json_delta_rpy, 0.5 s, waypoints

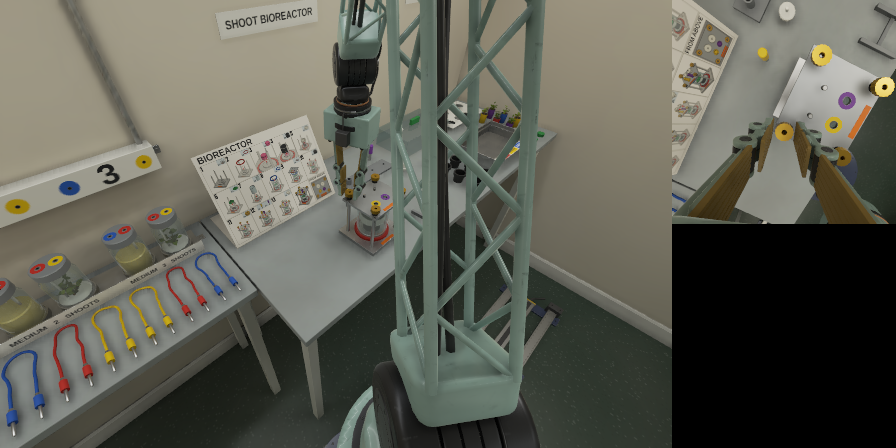R 549 -354 188, 0 0 -100, -94 -35 0, 34. Base. Camera 41 155 738, 54 -48 -69, -67 -74 0

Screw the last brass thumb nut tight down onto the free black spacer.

{"arm": {"position": {"x": -0.5, "y": -0.4, "z": 0.2}, "rotation": {"roll": 0.0, "pitch": 0.0, "yaw": 0.1}, "grip": 0.12}, "base": {"forward": 0.0, "left": 0.1, "turn_left": 0.0}}
